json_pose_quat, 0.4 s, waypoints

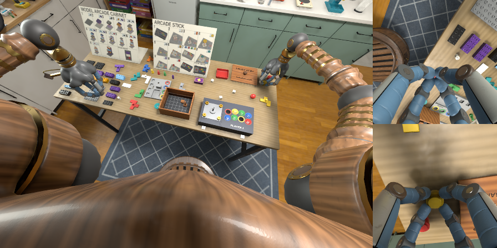R 789 -486 829, 0 -1 -100, 89 46 0, 28, tips 0 -24 178, 24 0 178, 0 24 178, -24 0 178. L 454 519 988, 0 0 -100, 35 94 0, 5, tips 0 12 178, 13 0 177, 0 -12 178, -11 0 178. Base. Camera 86 16 1521, 41 4 -91, 11 -99 1
{"right": {"position": [0.789, -0.486, 0.829], "rotation": [0.002, 0.517, 0.856, -0.002], "gripper": 0.028, "thumb": [0.000, -0.024, 0.178], "index": [0.024, 0.000, 0.178], "middle": [0.000, 0.024, 0.178], "ring": [-0.024, 0.000, 0.178]}, "left": {"position": [0.454, 0.519, 0.988], "rotation": [0.001, 0.178, 0.984, -0.001], "gripper": 0.005, "thumb": [0.000, 0.012, 0.178], "index": [0.013, 0.000, 0.177], "middle": [0.000, -0.012, 0.178], "ring": [-0.011, 0.000, 0.178]}, "base": [0.000, 0.000, 0.000]}

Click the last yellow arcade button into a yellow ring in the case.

{"right": {"position": [0.784, -0.485, 0.836], "gripper": 0.014, "thumb": [0.000, -0.017, 0.175], "index": [0.013, 0.000, 0.173], "middle": [0.000, 0.015, 0.173], "ring": [-0.013, 0.000, 0.173]}, "left": {"gripper": 0.000, "thumb": [0.000, 0.010, 0.177], "index": [0.010, 0.000, 0.177], "middle": [0.000, -0.009, 0.177], "ring": [-0.008, 0.000, 0.176]}}
